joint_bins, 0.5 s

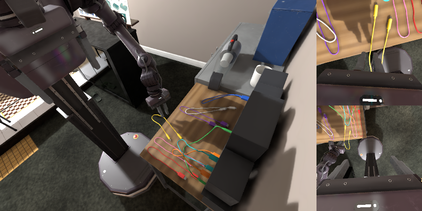R joints 154 16 -111 124 -50 50 -156, 308 -4 495, 0 0 -100, 0 -100 0, 110. L joints -41 33 -3 116 -26 -45 34, 292 253 47, 33 -10 -94, -30 -95 0, 19. Torso joints 874. Base. Camera 627 -61 676, -49 41 -77, 77 61 -16

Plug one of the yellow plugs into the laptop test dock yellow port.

128 128 128 128 128 128 128 255 134 125 129 133 134 133 128 43 128 128 128 128
